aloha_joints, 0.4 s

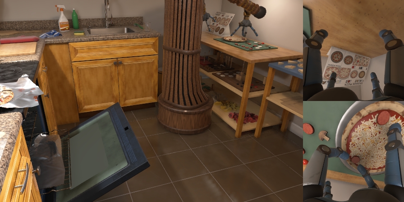R joints 34 64 -84 83 63 -92 8, 756 -160 866, 1 0 -100, 79 62 1, 41, tips 0 -30 163, 132 0 169, 0 30 163, -141 0 161. L joints 26 11 -23 125 -1 -99 -37, 687 302 946, 58 10 -81, -68 60 -42, 195, tips 0 110 179, 110 0 179, 0 -110 179, -110 0 179. Torso joints 367. Base. Camera -1848 -1466 1353, 61 66 -43, 74 -68 0
[0.449, 0.192, -0.410, 2.186, -0.012, -1.735, -0.640, 1.00, 0.000, 0.110, 0.179, 0.110, 0.000, 0.179, 0.000, -0.110, 0.179, -0.110, 0.000, 0.179, 0.599, 1.119, -1.462, 1.443, 1.104, -1.602, 0.142, 0.21, 0.000, -0.030, 0.163, 0.132, 0.000, 0.169, 0.000, 0.030, 0.163, -0.141, 0.000, 0.161, 0.367, 0.000, 0.000, 0.000]

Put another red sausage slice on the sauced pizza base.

[0.449, 0.193, -0.410, 2.184, -0.013, -1.735, -0.640, 1.00, 0.000, 0.110, 0.179, 0.110, 0.000, 0.179, 0.000, -0.110, 0.179, -0.110, 0.000, 0.179, 0.773, 1.065, -1.518, 1.748, 1.077, -1.699, 0.326, 0.21, 0.000, -0.031, 0.163, 0.145, 0.000, 0.158, 0.000, 0.031, 0.163, -0.146, 0.000, 0.158, 0.367, 0.000, 0.000, 0.001]
